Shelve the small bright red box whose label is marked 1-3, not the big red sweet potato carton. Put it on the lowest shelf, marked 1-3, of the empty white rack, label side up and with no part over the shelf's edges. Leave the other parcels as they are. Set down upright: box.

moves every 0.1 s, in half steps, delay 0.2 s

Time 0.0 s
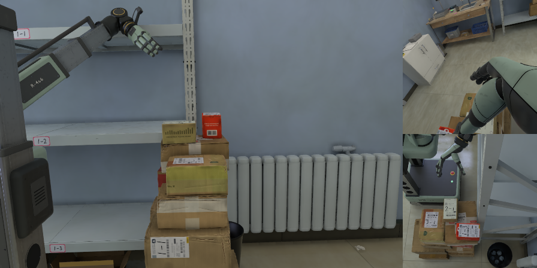C509 R463460550576564512503515401096t515488623i521606624m504606625r487607622e408441556

hold
R503500500499496504500
R508500497497490509500
R517500494496482516500
R525500491493476521500
R531502491489470526500
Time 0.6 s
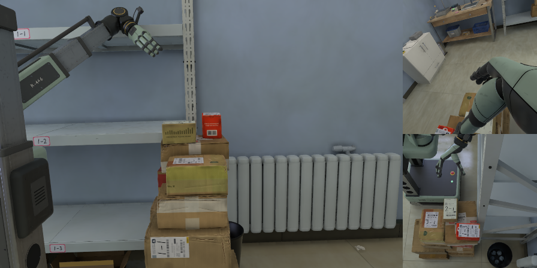C509 R464461550573567515507514401096t515488623i521606624m504606625r487607622e409440555

R535504490485466527500
R538506490480462526500
R541506490479460524500
R545506491476460519500
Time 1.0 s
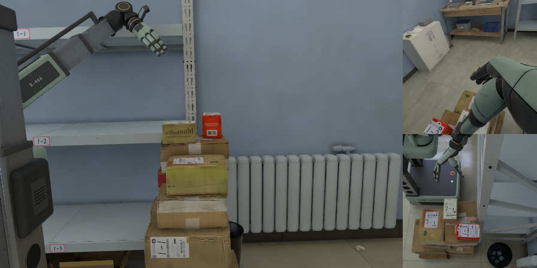C509 R469462548559578521523509403096t515488623i521606624m504606625r487607622e415437550

R547506493475458514500
R548508494473458507500
R548510494475456503500
R551510494476456496500
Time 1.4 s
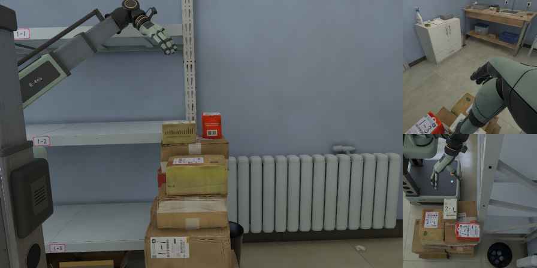C509 R476463547546586522544499410096t515488623i521606624m504606625r487607622e422436546

R552510495477456492500
R551510500479456487500
R551510502479456485500
R551510511477456483500
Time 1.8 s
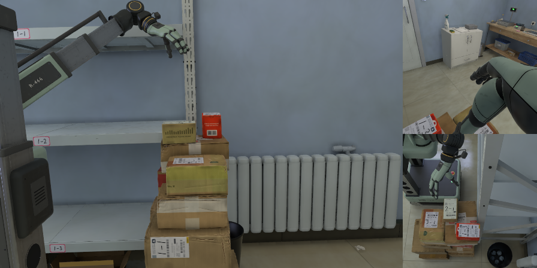C509 R485465546543588521565487425096t515488623i521606624m504606625r487607622e426440541

R555510518476458482500
R558512529477458486500
R561514538482456490500
R561514543490454496500
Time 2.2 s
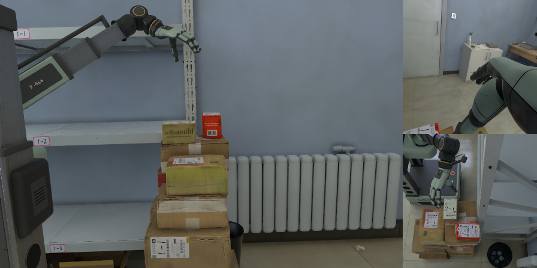C509 R494467548545587520579472446096t515488623i521606624m504606625r487607622e430446538

R560512545500452503500
R555510541509454511500
R550508538514456520500
R545508534516460524500
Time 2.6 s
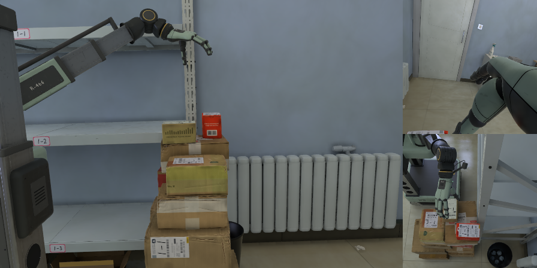C509 R503470555538588528591471469096t515488623i521606624m504606625r487607622e440447535

R543508531517462525500
R538508527517466525500
R534508525517470525500
R533510521514474523500
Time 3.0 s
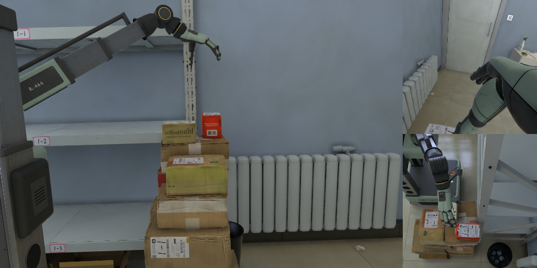C509 R510472560518589542598486488096t515488623i521606624m504606625r487607622e453444530

R531512520510478521500
R524512513507484516500
hold
hold
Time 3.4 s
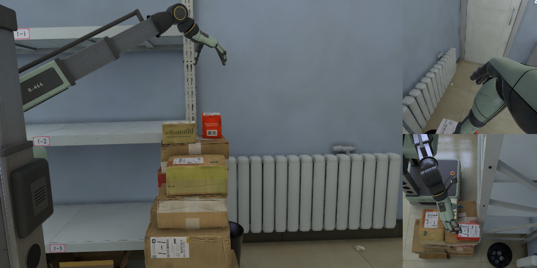C509 R514473563501587549600498501096t515488623i521606624m504606625r487607622e465443527

R500500503
hold
hold
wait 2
R497498503
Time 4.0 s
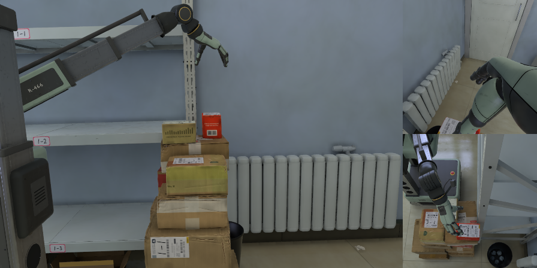C509 R515474564499587550600500502096t515488623i521606624m504606625r487607622e467443527

hold
hold
R499498504
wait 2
R499498501
hold
R499506501e500508500
